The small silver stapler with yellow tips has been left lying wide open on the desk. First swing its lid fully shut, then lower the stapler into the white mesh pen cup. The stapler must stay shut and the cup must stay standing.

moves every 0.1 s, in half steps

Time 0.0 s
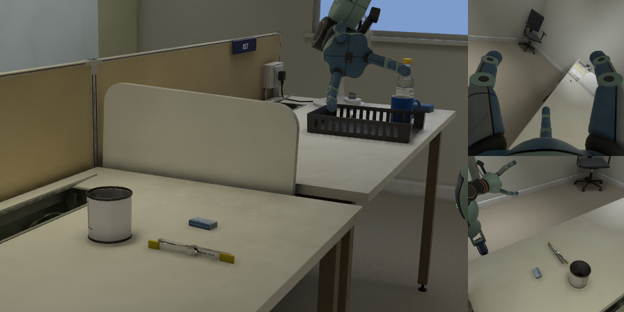C513 R557535580507513401400497493142t500418647i571541647m429541647e595450637

Rt500501500i499500500m501500500
R494502501504498498500t500512500i490494500m510494500
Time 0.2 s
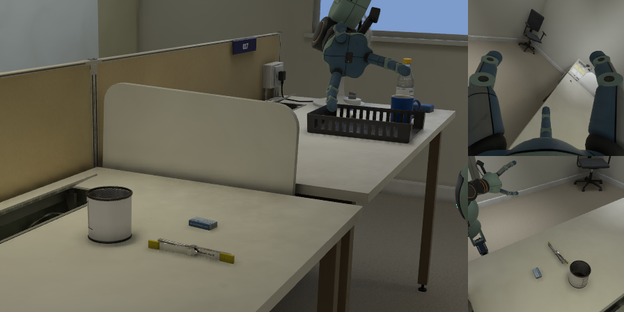C513 R557535580507513401400497493142t500419647i570540647m430540647e595450637

R486506500509496494500
R471512497517490485500t500510499i491495499m509495499
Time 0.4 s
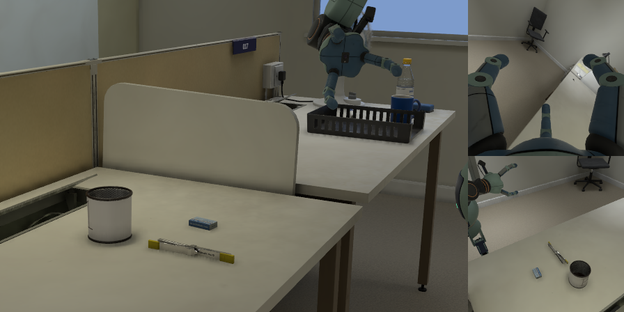C513 R555536580510517402400501490125t500429647i561535647m439535647e595450637

R453518498526484479500t500507499i491495499m509495499
R439524498535482475500t500506500i490495500m510495500
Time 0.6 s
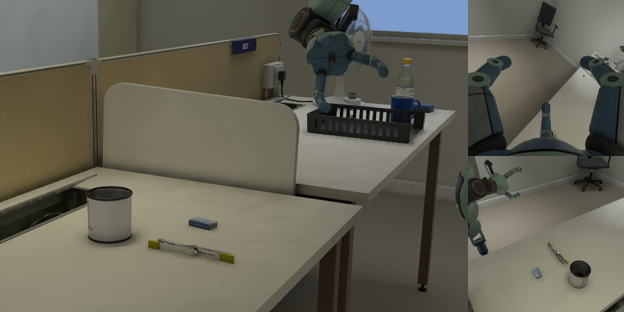C513 R550538580519527406402511484115t500433646i556533646m444533646e592452636

R435528498541484474500t500506500i490494500m510494500
R433532497544488476500t500506500i489494500m511494500
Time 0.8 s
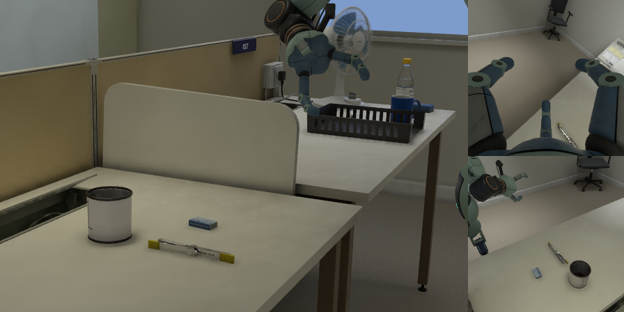C513 R543542580528540413405524481103t500437647i550529647m450529647e588455634

R430536497545490482500t500507500i490494500m510494500
R428538496548492486500t500508500i490494500m510494500
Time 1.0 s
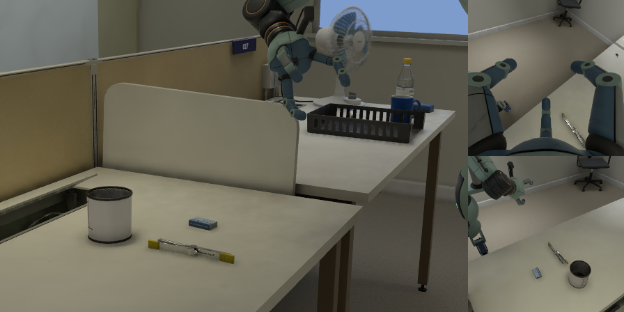C513 R535547580534552422407533482091t500441646i544526647m456526647e583458631

R427542495551494488500t500508500i490494500m510494500
R428544496549498494500t500509500i490494500m510494500
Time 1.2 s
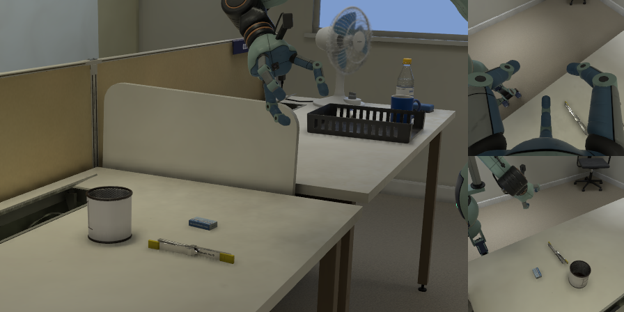C513 R527552580538565434409540486078t500447646i538522647m462522647e578463627

R428546496546500499500t500509500i495497500m505497500
R431548495546502504500t500511500i496497500m504497500
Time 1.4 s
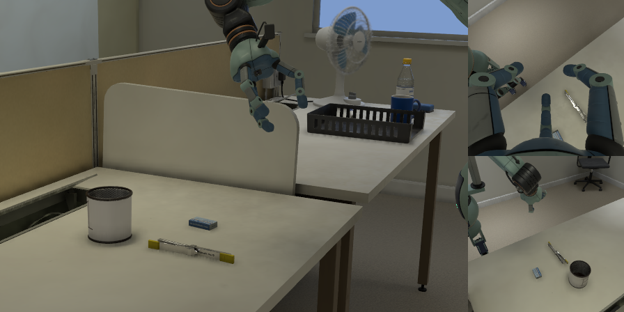C513 R519557580538575446409541493069t500453647i535520647m465520647e573469624

R434550495545506508500t500512500i496498500m504498500
R434552495542506513500t500503500i494497499m506497499
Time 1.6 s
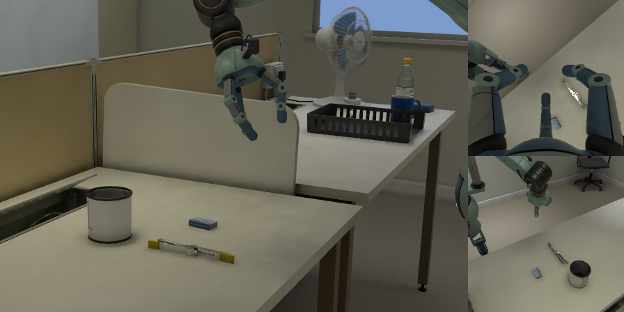C513 R512563580535584459408539502060t500460647i532519647m468519647e570474620

R438554495538508515500t500513497i480488493m520488493
R440558497536508519500t500505499i494497499m506497499
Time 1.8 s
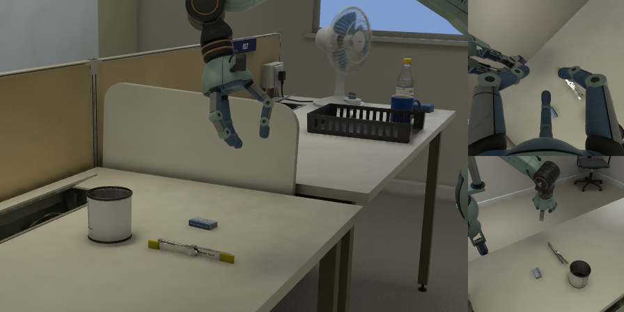C513 R505569579529591470406533509042t500465645i522513644m478513644e567479616

R442560498531508523500t500516496i485492495m514492495
R445564497528510526500t500497501i510506503m490506503
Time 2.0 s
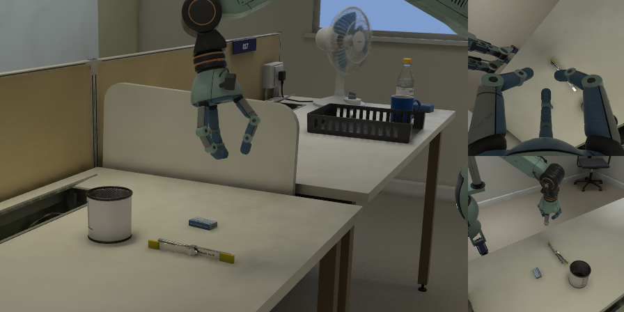C513 R498576579520596480404523515032t500471644i518511643m481511643e565483612

R447566496525510528500t500495502
R453568498521510530500
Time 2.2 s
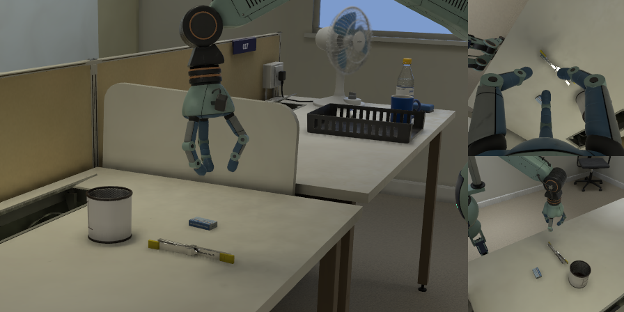C513 R492583579509599488403511521050t500465646i527516646m472516646e564486609

R456574498517510533500
R462574499512508532500
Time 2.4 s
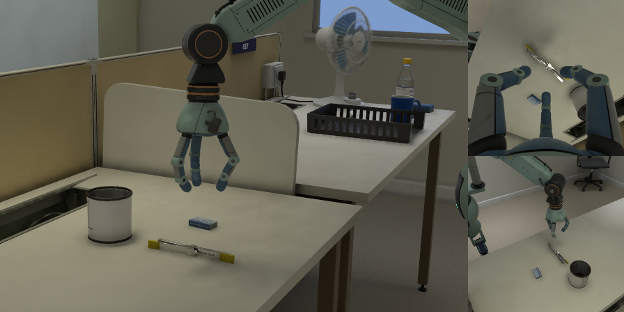C513 R487591579497600493403499524055t500464647i530517646m470518646e563488607

R468578501510508533500
R477574499506506530500
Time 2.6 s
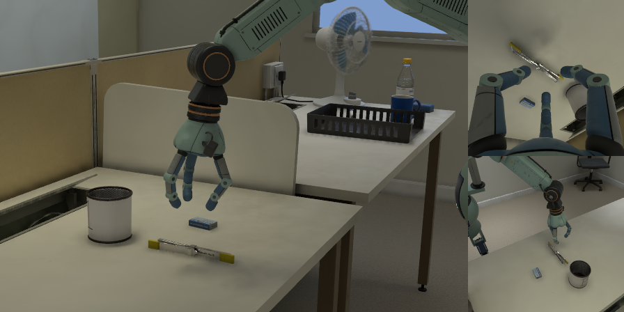C513 R483599579486599496405487527055t500464647i530518646m470518646e562490605

R486568500502504526500
R492556502500502519500
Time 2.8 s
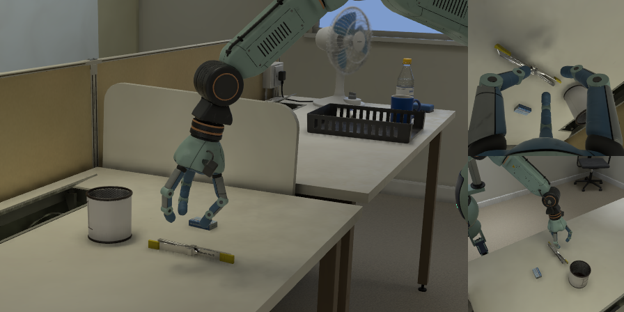C513 R481606579477597497406479528055t500464647i530518646m470518646e562492604

R498548503498502513500
R501534503499502509500
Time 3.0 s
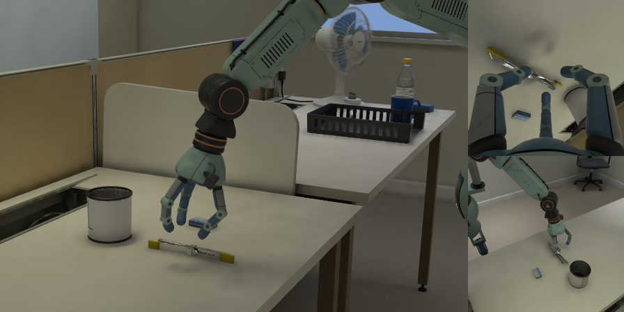C513 R481611579473596497407475529055t500464647i530518646m470518646e561494604

R502522501
R502512501501500503500
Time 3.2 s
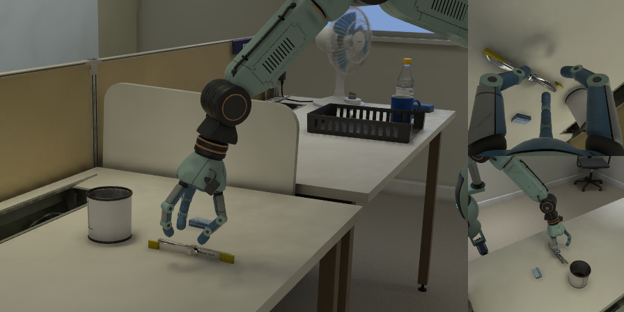C513 R481612579472596497408474529055t500464647i530518646m470518646e561495604

hold
hold
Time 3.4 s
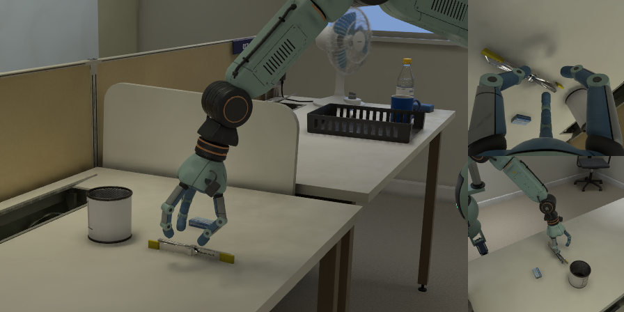C513 R481613579471596497408473529055t500464647i530518646m470518646e561495604

hold
R501502498
R501508498
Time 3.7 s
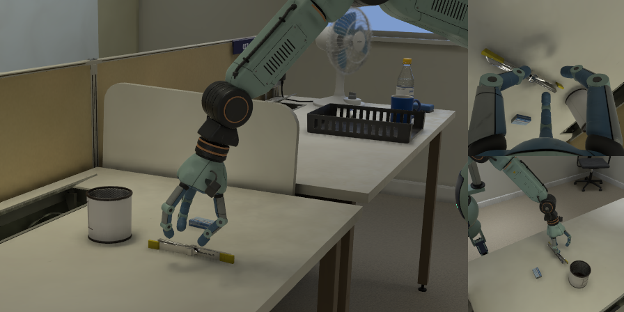C513 R481613579471596497408473529055t500464647i530518646m470518646e561495604

R501512498
R499512497
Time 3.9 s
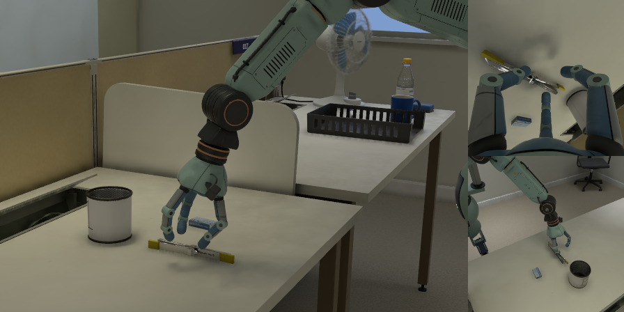C513 R481614579472596497408474529055t500464647i530518646m470518646e560496604

R501510496
R501510496
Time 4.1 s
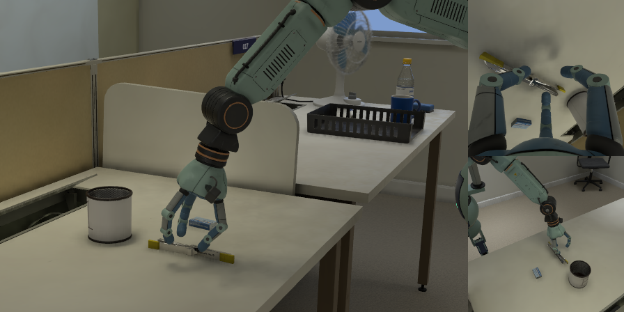C513 R481615578471596497408474529055t500464647i530518646m470518646e560497603

R502510497
R501510498
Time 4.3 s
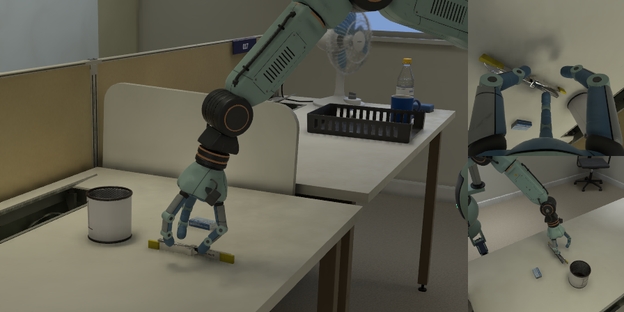C513 R481617578471596497408474529055t500464647i530518646m470518646e560498603

R501512498
R500512500
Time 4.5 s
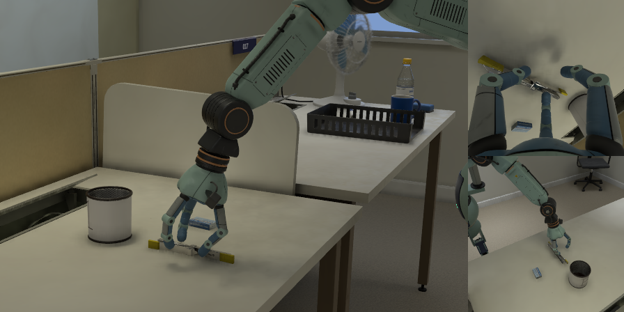C513 R481618578472596497408474529055t500464647i530518646m470518646e560499603

R500512500
R500510500
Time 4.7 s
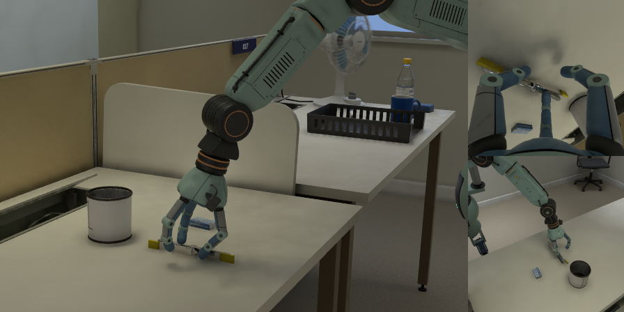C513 R481619578471596497408473529055t500464647i530518646m470518646e559500603

R500500500m499500501
hold
